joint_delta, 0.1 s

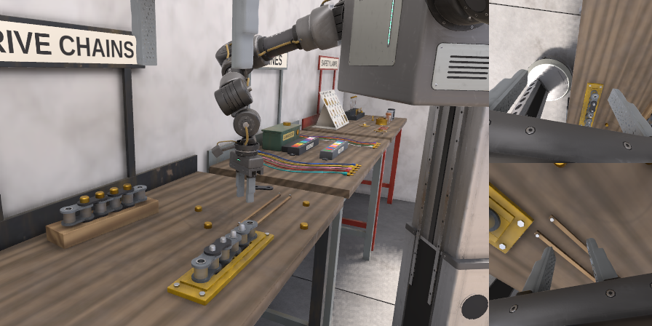R joints 71 38 -114 121 -65 -30 145, 347 -253 81, 0 0 -100, 40 -91 0, 43. L joints 140 44 -136 109 -71 30 -164, 481 380 448, -1 0 -100, 77 -64 0, 110. Torso joints 931. Base. Camera 470 760 440, -11 -96 -25, -99 11 3

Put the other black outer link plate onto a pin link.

R480606492515546481460500 L501500500501499500501500 B500500500
